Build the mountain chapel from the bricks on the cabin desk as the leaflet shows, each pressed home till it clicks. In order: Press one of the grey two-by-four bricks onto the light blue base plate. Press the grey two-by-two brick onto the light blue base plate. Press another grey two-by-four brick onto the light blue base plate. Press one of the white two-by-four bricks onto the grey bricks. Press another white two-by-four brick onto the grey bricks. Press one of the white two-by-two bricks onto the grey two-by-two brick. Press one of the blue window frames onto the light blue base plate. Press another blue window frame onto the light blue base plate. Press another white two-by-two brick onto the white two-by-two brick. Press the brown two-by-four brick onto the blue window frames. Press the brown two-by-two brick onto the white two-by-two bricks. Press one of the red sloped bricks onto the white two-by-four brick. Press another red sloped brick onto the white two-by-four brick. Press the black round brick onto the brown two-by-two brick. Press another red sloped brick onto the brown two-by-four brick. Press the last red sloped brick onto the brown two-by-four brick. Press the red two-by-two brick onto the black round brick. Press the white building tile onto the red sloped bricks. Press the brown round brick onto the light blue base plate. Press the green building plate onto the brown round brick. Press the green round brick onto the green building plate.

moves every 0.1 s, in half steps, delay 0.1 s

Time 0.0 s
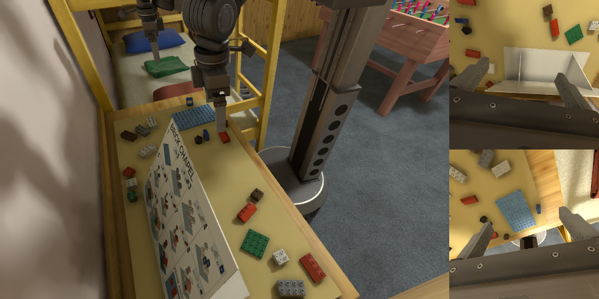C546 R432593468500600500476500597110e497562503 L491585362500600500524500403110e539491334

hold
L499488498500504500500
L496472498500508500500
L490472492500522500500
L483488485501540497500
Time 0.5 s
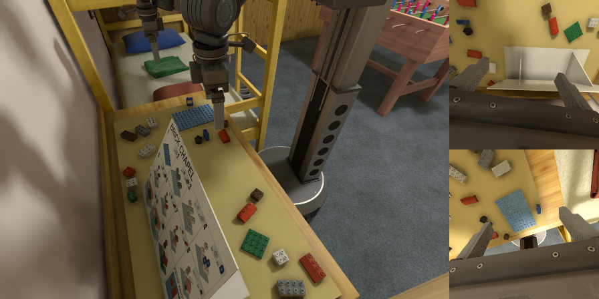C546 R432593468500600500476500597110e497562503 L490581361500600500517500401110e539488334

L478502481501554497500
L474508479501558497500
L475510478499558498500e478492517
L475508478498558497500
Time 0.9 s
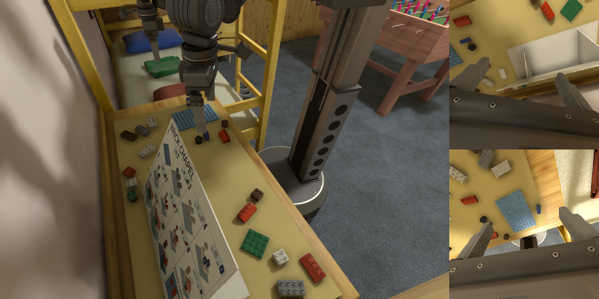C546 R432593468500600500476500597110e497562503 L485582357502600500477501403110e536488337

L475506478498558497500
L475508478499560498500
L474508476497560499500
L474508476497558499500e481508515
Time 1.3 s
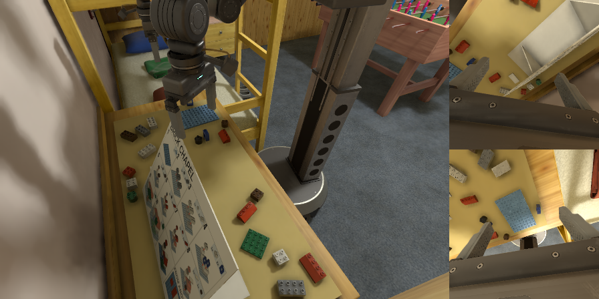C546 R432593468500600500476500597110e497562503 L480584352503600498439500421110e531487341

L473508478499558498500e480510516
L475508478499558498500e481510515
L475508478497558499500e485516510
L475510478497558499500
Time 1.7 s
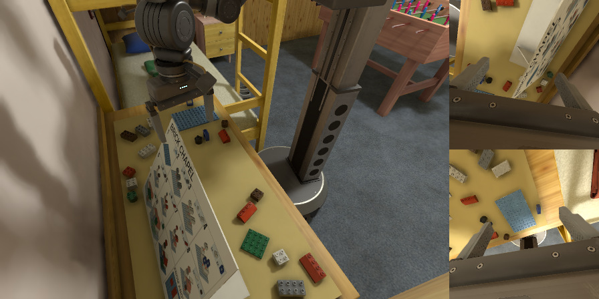C546 R432593468500600500476500597110e497562503 L475586348503600495412501452110e527489344

L473508478496558501500e485512513
L473508478496560501500e486514512
L474508479497558499500e488512511
L473508478497558499500e488514511
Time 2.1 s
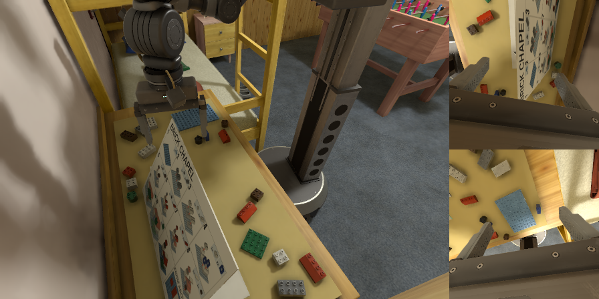C546 R432593468500600500476500597110e497562503 L469588343501600492400500493110e524492347

L474508476496558501500e490514510
L475508478497558502500e491518508
L474506479497558502500e491512508
L472508480497558502500e491514508
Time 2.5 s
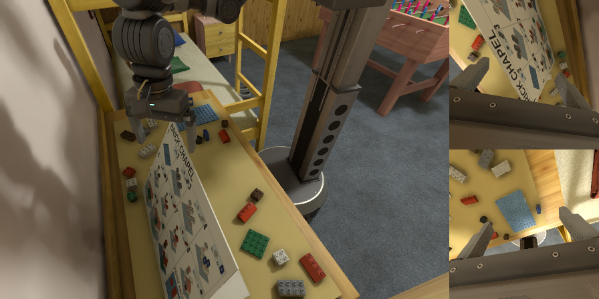C546 R432593468500600500476500597110e497562503 L463589338497600491406500534110e522495349

L471508479497558502500e492516506
L473510478498558501500e490522510
L471506479498558501500e487518509
L474508479497560502500e491518511
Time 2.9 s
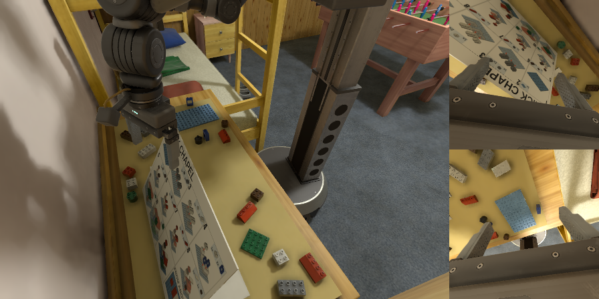C546 R432593468500600500476500597110e497563503 L457591334492599492428500569110e519499351

L474508479498558504500e491520511
L475506481498556504500e487520513
L479508483498548501500e484524523
L479504488498540501500e484520523
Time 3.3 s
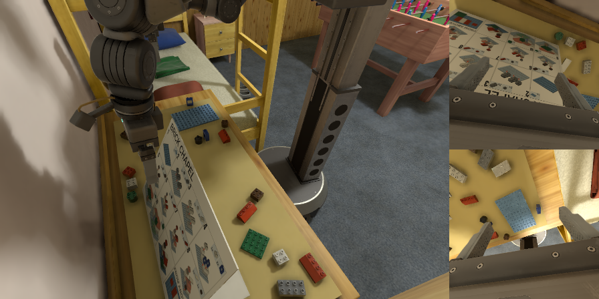C546 R432593468500600500476500597110e497562503 L452593330487599495460500592110e517503354

L484504491499532503500e487518513
L487502492499526503500e492510513
L493502493498518501500
L498502497
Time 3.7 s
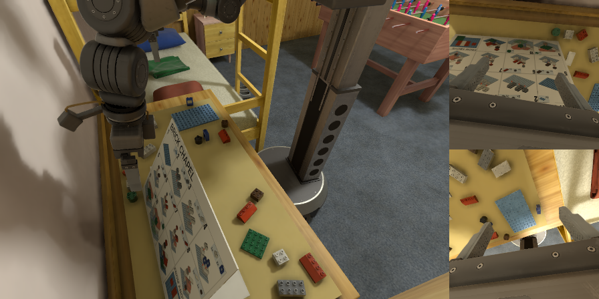C546 R432593468500600500476500597110e497562503 L450594328486599497479500598110e514506358

L500500500500502500500
hold
L500500500
hold
hold
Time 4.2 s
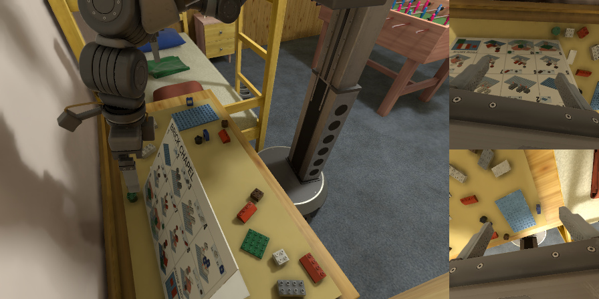C546 R432593468500600500476500597110e497562503 L449594328486599497479500598110e514506358

hold
R506506501
R518522502504496499500
R538546503510490500500
R559568501513486501500
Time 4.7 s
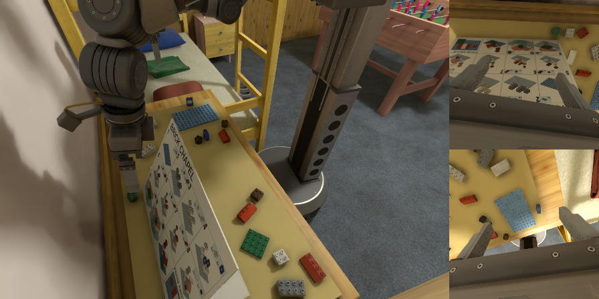C546 R434596468500600502474498597110e500566504 L449594328486599497479500598110e514506358

R582584499514482500500
R609598496514476500500
R632606492515470497500
R659610491513466494500e600572540
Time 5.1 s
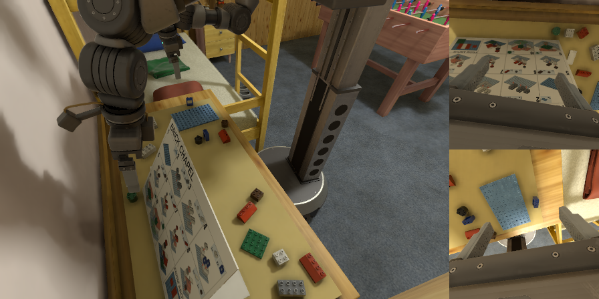C546 R453615467499599512460488591110e515579509 L449594328486599497479500598110e514506358

R678604487510464493500
R696594485506462491500
R707580484503460486500
R707562487499462484500
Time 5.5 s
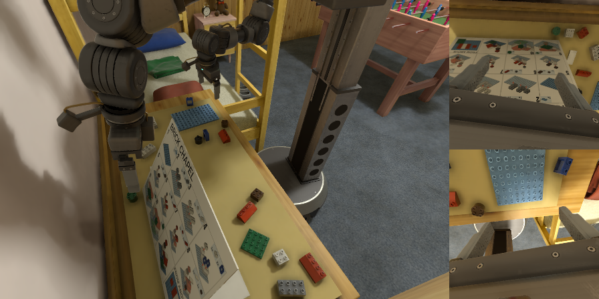C546 R491635465499598519437485576110e539592518 L449594328486599497479500598110e514506358

R692544490497466485500e604524538
R667526492495472486500e586514533
R633516496495480486500e570508525
R597508499497486488500
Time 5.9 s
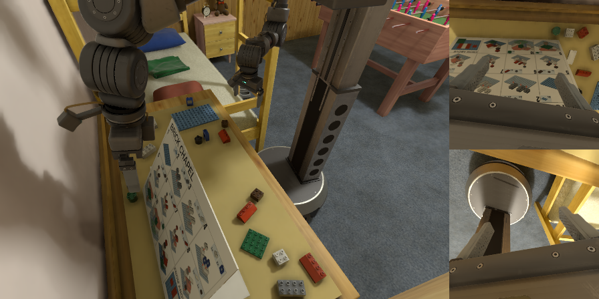C546 R529644463505598517420494559110e558595525 L450594328486599497479500598110e514506358

R550502499498492494500
R519500499
hold
hold
